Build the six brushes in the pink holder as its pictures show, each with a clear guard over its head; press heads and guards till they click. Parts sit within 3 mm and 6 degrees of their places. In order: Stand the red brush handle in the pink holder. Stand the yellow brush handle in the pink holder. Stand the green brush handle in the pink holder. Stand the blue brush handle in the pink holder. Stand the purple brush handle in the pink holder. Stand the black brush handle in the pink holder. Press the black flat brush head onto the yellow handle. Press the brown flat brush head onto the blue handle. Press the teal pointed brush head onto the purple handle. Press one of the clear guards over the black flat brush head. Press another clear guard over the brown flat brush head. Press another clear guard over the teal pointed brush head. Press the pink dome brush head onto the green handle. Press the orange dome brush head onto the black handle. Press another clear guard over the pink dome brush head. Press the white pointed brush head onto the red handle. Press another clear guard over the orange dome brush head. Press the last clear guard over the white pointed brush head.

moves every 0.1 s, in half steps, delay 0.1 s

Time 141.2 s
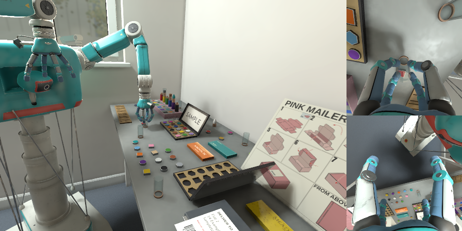C520 R395523417500600501563499578126t500427623i572500623m500572623r428500623e361480353 L467589487500600500485500401024t500518624i520500623m500480624r479500623e449476524

Li501500499r505500500
L500498500t500500499r505500500
L500494500t500498499i498500499m500503499r502500499
L500476500t500488494i483500492m500517492r515500492
L501454504t500479488i470500483m500530481r528500481
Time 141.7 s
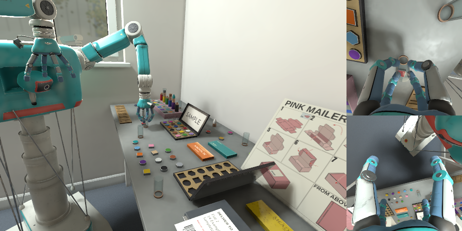C520 R395523417500600501563499578126t500427623i572500623m500572623r428500623e361480353 L467588487500600500485500401024t500518623i521500623m500480624r483500623e448476524

L505432513500494498500t500474483i463500474m500537472r535500472
L510422529500488498500i464500474r533500474
L519436547500480500500i464500473r532500475
L527458564502472500500t500477485m500537472
L528470570502470500500r531500476e472554595
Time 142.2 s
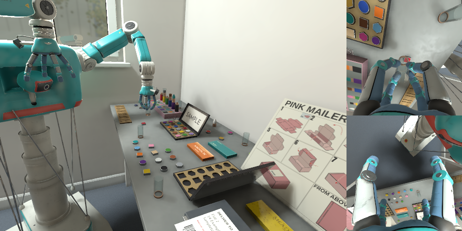C520 R395523417500600501563499578126t500427623i572500623m500572623r428500623e361480353 L470572495500600499496499400019t500514622i519500622m500481623r486500621e441473541

L521478555500476500500e476552578
L514486538500484500500
L512486530502488498500
L512486530502488500500
L512488532500486500500
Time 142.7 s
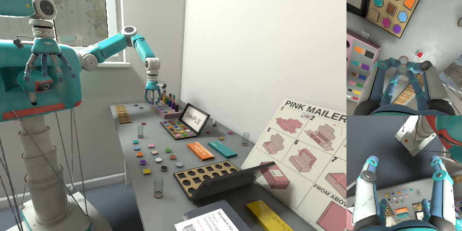C520 R395523417500600501563499578126t500427623i572500623m500572623r428500623e361480353 L475568507500600500514500401019t500514622i519500622m500481623r486500621e435478555

L510490533500486500500
L514484538502484500500
L527476566502472500500i463499473r531499477
L539470596500458498500i463499473r531499477
L541466608500452498500i463499472m501537471r531499477
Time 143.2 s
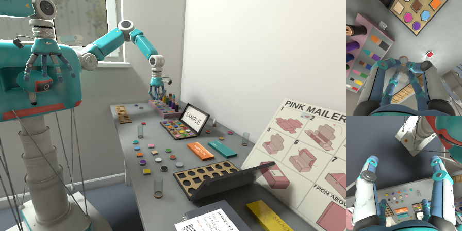C520 R395523417500600501563499578126t500427623i572500623m500572623r428500623e361480353 L481564521500600500534501406019t500514622i519500622m500481623r486500621e431470552

L541464608500454500500i463499472m501537471r531499477
L543466606500454500500i463498472m501537471r531498477
L543468608500452500500i463498472m501537471r531498477
L541468606502454500500i463498472m501537471r531498477
L540470598502458498500i463498472m501537471r531498477
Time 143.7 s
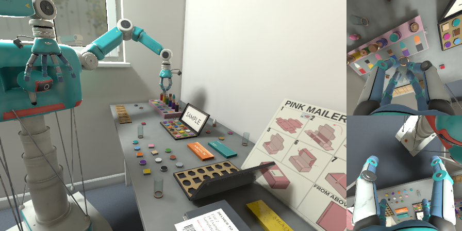C520 R395523417500600501563499578126t500427623i572500623m500572623r428500623e361480353 L493556550500600499572500430019t500514622i519500622m500481623r486500621e428469554

L533480585502464498500i463498472m501537471r531498477
L526494568502470500500i463498472m501537471r531498478
L516510540500482500500i463498472m501537471r531498478
L507518515i463498472m501537471r531498478
L501512504i463498472m501537471r531498477
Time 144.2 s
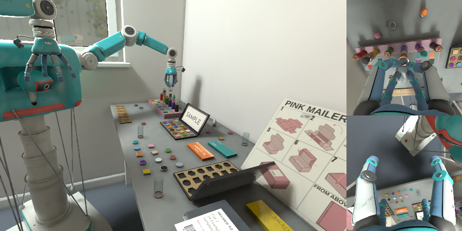C520 R395523417500600501563499578126t500427623i572500623m500572623r428500623e361480353 L500555568500600500588500452019t500514622i519500622m500481623r486500622e432477557

L500504502502500500500i463498472m501537471r531497477
Lt500478485i463498472m501537471r531497477
Li463497472m501537471r531497477
Li463497471m501537470r530497477
L498496500i463497471m501537470r530497477
Li463497471m501537470r530497477
Li463497471m501537471r530497478
L498500500i463497471m501537471r530497478
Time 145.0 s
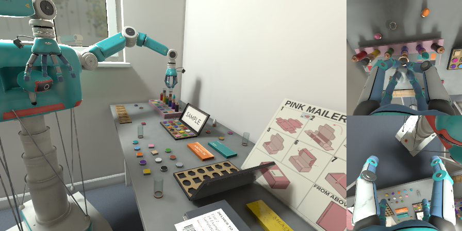C520 R395523417500600501563499578126t500427623i572500623m500572623r428500623e361480353 L501556568500600500588500452019t500514622i519500622m500482623r486500622e432479558

L497510496500500502500i463497471m501537471r530497478
L497518493503500504500i463497471m501537471r530497478
L497522494i463497471m502537471r530497478
L498518498i463497471m502537471r530497479
L498510500i463497471m502537471r530497479
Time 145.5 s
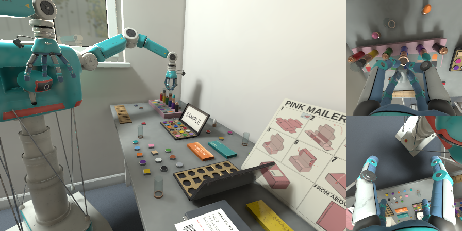C520 R395523417500600501563499578126t500427623i572500623m500572623r428500623e361480353 L500560567498600502587502452019t500514622i519500622m500482623r486500622e433480558

Lt500478486i463497471m502537471r530497479
L500498502i463497471m502537471r530496479
Li463497471m502537471r530496479
Li463497470m502537470r530496478
Li463497470m502537470r530496478
Li463497471m502537471r530496479
Li463497471m502537471r530496479
L498502500i463497471m502537471r530496479
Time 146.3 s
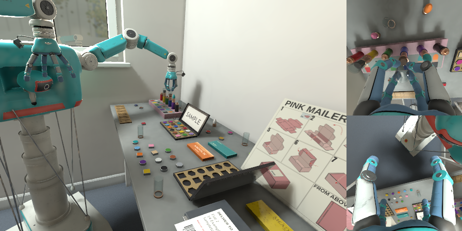C520 R395523417500600501563499578126t500427623i572500623m500572623r428500623e361480353 L500561567498600502588502452019t500514622i519500622m500482623r486500622e433481558

L498516500i463497471m502537471r530496479
L500530500i463497471m502537471r530496479
L500536500i463497471m502537470r530496479
L498534500i463496471m502537470r530496479
L494532499498500502500i463496470m502537470r530496479
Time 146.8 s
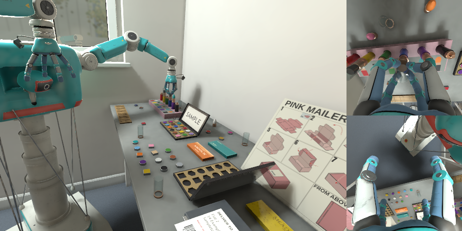C520 R395523417500600501563499578126t500427623i572500623m500572623r428500623e361480353 L500568567498600502588502452019t500514622i519500622m500482623r486500622e434485559

L489530498499500504500t501479486i463496470m502537470r529496479
L487534496497500507500i463496471m502537471r529496479
L487542496t500477484i465500475m500536474r532500474
hold
hold
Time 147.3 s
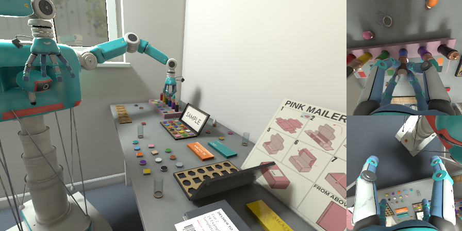C520 R394523417501600501563499578126t500427623i572500623m500572623r428500623e361480353 L499571566498600501588503452019t500514621i520500621m500482622r487500621e435487560

L494526503
L497516505498500502500
L501506504500500500500
L501496504500500498500
L503490504
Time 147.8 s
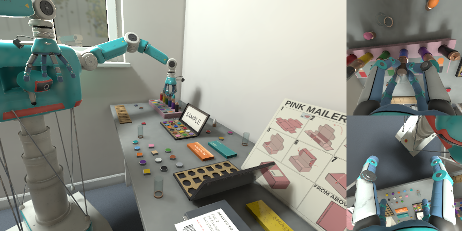C520 R394523417500600501563499578126t500427623i572500623m500572623r428500623e361480353 L500571567498600502587503452019t500513621i520500622m500481623r487500621e435487560

L502486502
L500486500
hold
L500496500
hold
hold
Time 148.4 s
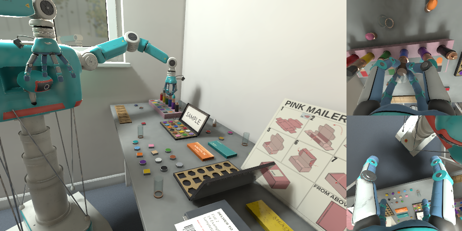C520 R395523417500600501563499578126t500427623i572500623m500572623r428500623e361480353 L500569567498600501588502452019t500513621i520500622m500481623r487500621e435485560

Lt500479486i465500476m500535475r529500478
L500502500t500489494i481500491m500519490r516500491
L500508500t500501500i499500500m500501500r501500500
Lt500501500i501500500m500499500r499500500
Lt500502500i502500500m500498500r498500500
Lt500503499i503500499m500497499r497500499
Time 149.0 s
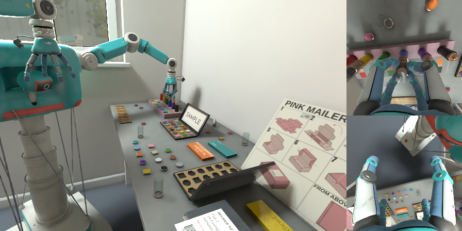C520 R395523417500600501563499578126t500427623i572500623m500572623r428500623e361480353 L500570567498600501588502452023t500516622i522500623m500479623r485500622e435487560

Lt500510500i509500499m500492499r489500500
Lt500514501i512500500m500488500r485500501
Lt500512502i509500501m500490501r486500502
L498496500t500507501i504500500
L498492500i500500501m500498500
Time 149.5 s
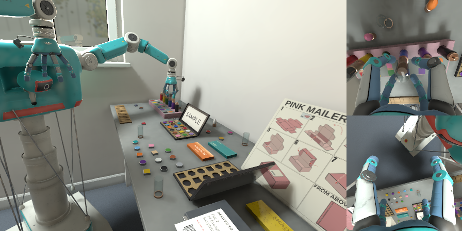C520 R395523417500600501563499578126t500427623i572500623m500572623r428500623e361480353 L500570567498600501588502452048t500530623i533500623m500468623r471500623e435486560

L498482500t500502500
L498468500
L498456500r499500500
L498452502
L498462500
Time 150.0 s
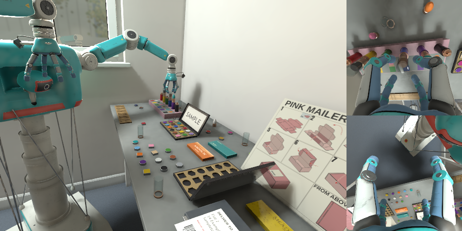C520 R395523417500600501563499578126t500427623i572500623m500572623r428500623e361480353 L500563567498600501587502452052t500533623i532500624m500467623r468500623e434483559

L500474500
L500486500
hold
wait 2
L498496502
Le497506507
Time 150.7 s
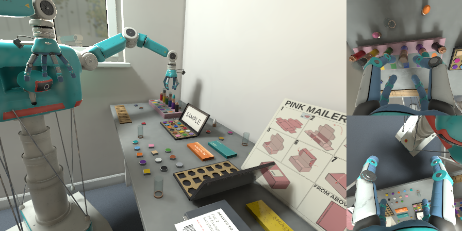C520 R395523417500600501563499578126t500427623i572500623m500572623r428500623e361480353 L500558567498600501587502452052t500533623i532500624m500467623r467500623e433480558

hold
L498500500e496510511
L498500502500498500500e494512513
Le496512511
L498498502
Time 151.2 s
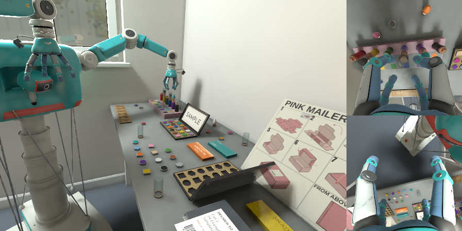C520 R395523417500600501563499578126t500427623i572500623m500572623r428500623e361480353 L500558567498600501588502452052t500533623i532500624m500467623r467500623e432482560

Le495508507
hold
L498498500e498508509
Le498508509
hold
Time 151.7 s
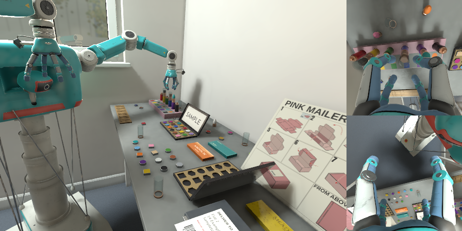C520 R395523417500600501563499578126t500427623i572500623m500572623r428500623e361480353 L500558567498600501588502452052t500533623i532500624m500467623r467500623e431484562

L498500502e499508504
Le497510507
hold
L498498500
Le497510507
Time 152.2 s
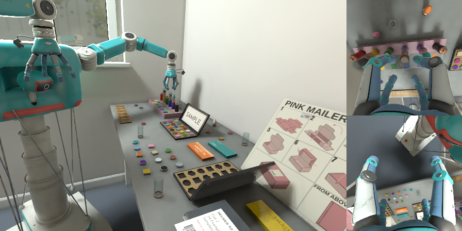C520 R395523417500600501563499578126t500427623i572500623m500572623r428500623e361480353 L500558567499600501588502452052t500533623i532500624m500467623r467500623e430485563

hold
L500500498
L498500500e499514506
Le497514507
L500498500
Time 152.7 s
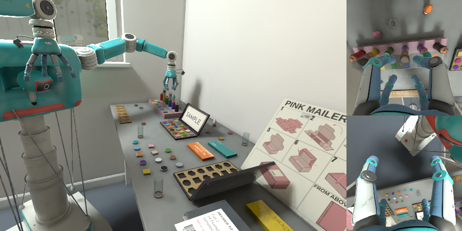C520 R395523417500600501563499578126t500427623i572500623m500572623r428500623e361480353 L500558567498600502588502452052t500533623i532500624m500467623r467500623e430488565

Le499510504
hold
L500498498498500500500e499512504
Le497512505
L500498500
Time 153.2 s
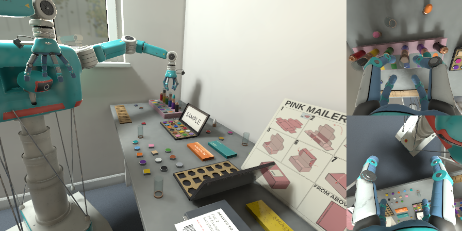C520 R395523417500600501563499578126t500427623i572500623m500572623r428500623e361480353 L500558567498600502587502452052t500533623i532500624m500467623r467500623e429490566

Le499514504
L500500500e497522507
L500500498e497518505
Le497518505
hold
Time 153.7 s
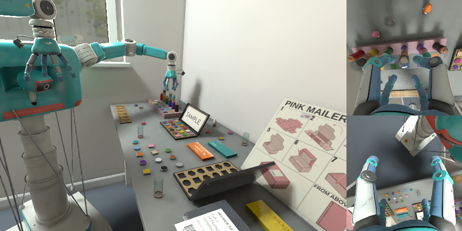C520 R395523417500600501563499578126t500427623i572500623m500572623r428500623e361480353 L500558567499600501588502452052t500533623i532500624m500467623r467500623e429494567

Le500510502
L498498500
hold
hold
L494498479500496500500
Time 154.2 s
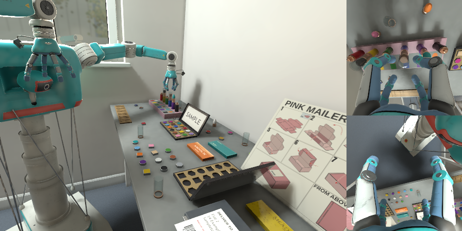C520 R395523417500600501563499578126t500427623i572500623m500572623r428500623e361480353 L500558567498600502588502452052t500533623i532500624m500467623r467500623e428497568

L487496454500494500500e489498506
L478494427500490498500e485486507
L469492404500488498500e489480504
L466494388500486500500e496482499
L467494384500484500500e507484493
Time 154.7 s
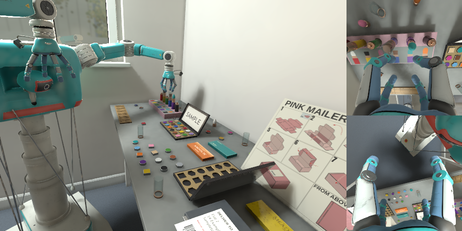C520 R395523417500600501563499578126t500427623i572500623m500572623r428500623e361480353 L495558552499600502591502458052t500533623i532500624m500467623r467500623e426495569

L465496383500484500500
L465496385498484498500
L465496383498484498500
L465494383498484500500
L465494385498484500500
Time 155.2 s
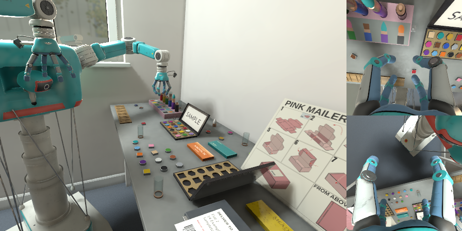C520 R395523417500600501563499578126t500427623i572500623m500572623r428500623e361480353 L486557520499600501596501471052t500533623i532500624m500467623r467500623e431490565

L465496383500484498500
L465500385500484498500
L465506385498484500500e555470426
L466516386498486500500
L466526388498486498500
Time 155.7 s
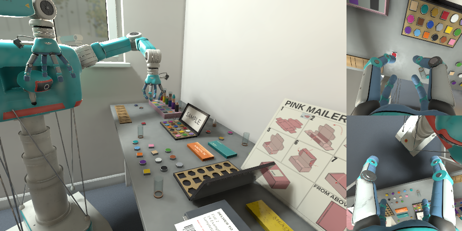C520 R395523417500600501563499578126t500427623i572500623m500572623r428500623e361480353 L476558487499600501599501486052t500533623i532500624m500467623r467500623e445484550

L467538392498486498500
L470544400500486500500
L475544415500488500500e537500405
L479540435498490498500e524504424
L487532464
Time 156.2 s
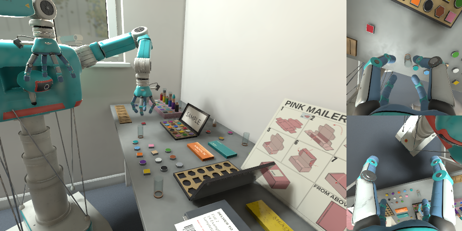C520 R395523417500600501563499578126t500427623i572500623m500572623r428500623e361480353 L467569459499600501600501498052t500533623i532500624m500467623r467500623e458481523

L493526487
L497514496
hold
L500498500
hold
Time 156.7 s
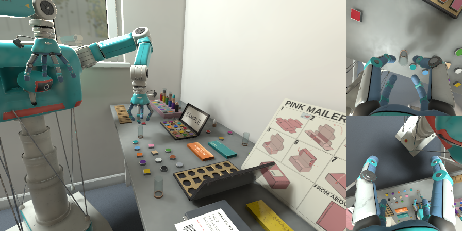C520 R395523417500600501563499578126t500427623i572500623m500572623r428500623e361480353 L466575454500600500600500500052t500533623i532500624m500467623r467500623e460483516

hold
hold
L496514503t500496500i494500499m500505500r505500500
L494534503
L494546503t500496500i494500500m500505500r505500500
L496548503t500496500i495500500m500505500r505500500
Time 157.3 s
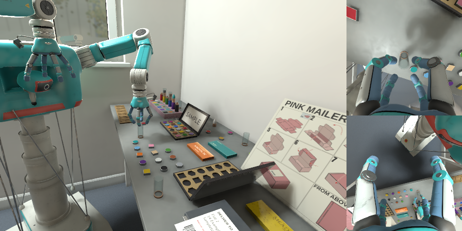C520 R395523417500600501563499578126t500427623i572500623m500572623r428500623e361480353 L465580454500600500600500500045t500529623i528500623m500471623r471500623e461485515

L498538502t500496500i495500500m500505500r505500500
L498524500t500496500i495500500m500505500r505500500
L498510500t500496500i495500500m500505500r505500500
L498502500t500496500i495500500m500505500r505500500
Lt500496500i495500500m500505500r505500500
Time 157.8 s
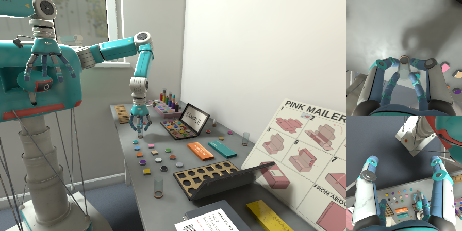C520 R395523417500600501563499578126t500427623i572500623m500572623r428500623e361480353 L465588454500600500600500500032t500524623i521500623m500478623r478500623e463489512

Lt500496500i495500500m500505500r505500500
Lt500496500i495500500m500505500r505500500
Lt500496501i500500499m500503500r500500499
Lt500495498i490500496m500508496r509500496
Lt500485491i476500485m500523486r524500486
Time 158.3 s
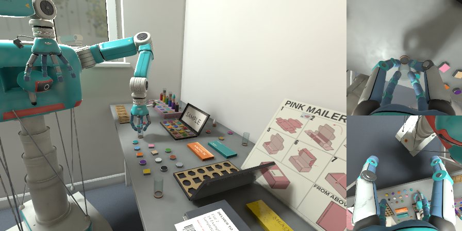C520 R395523417500600501563499578126t500427623i572500623m500572623r428500623e361480353 L465588454500600500600500500024t500519624i519500624m500482624r480500624e463490512

L500494502t500477484i465500474m500534474r535500475
L498474502t500475483i464500472m500535473r537500472
L498452502r536500473e491472514
L505430515t500477485i465500473
L513420536500502500500
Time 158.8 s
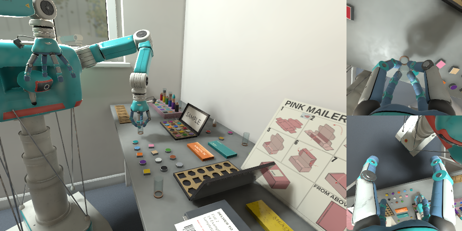C520 R395523417500600501563499578126t500427623i572500623m500572623r428500623e361480353 L465582455500600500600500500020t500517622i516500622m500484622r483500622e462487513

L526434568500506500500
L537452597500510500500
L542464612500512502500
L545468616502512500500
L545468616502512500500
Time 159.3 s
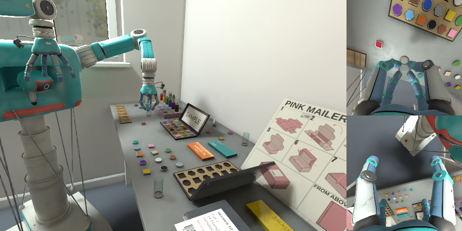C520 R395523417500600501563499578126t500427623i572500623m500572623r428500623e361480353 L475567478500600499600500493020t500517622i516500622m500484622r483500622e452483537

L545468614500512500500
L545468614500512500500
L543468614502512500500
L543468614502512500500
L544468612500512500500
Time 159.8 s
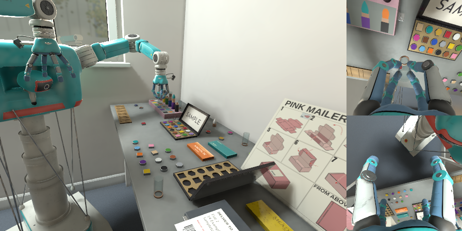C520 R395523417500600501563499578126t500427623i572500623m500572623r428500623e361480353 L487559509500600500598500482020t500517622i516500622m500484622r483500622e438487558

L545468614500512502500
L545468614502512500500e481512518
L545468614502512500500e490510510
L541470608500512500500e498504502
L535480595500510500500
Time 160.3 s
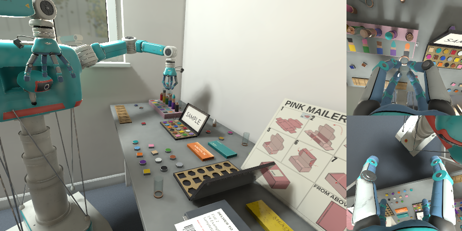C520 R395523417500600501563499578126t500427623i572500623m500572623r428500623e361480353 L500551540500600500596500471020t500517622i516500622m500484622r483500622e431490564

L529492576502508500500
L517508546
L508520519
L501516506
L500504502
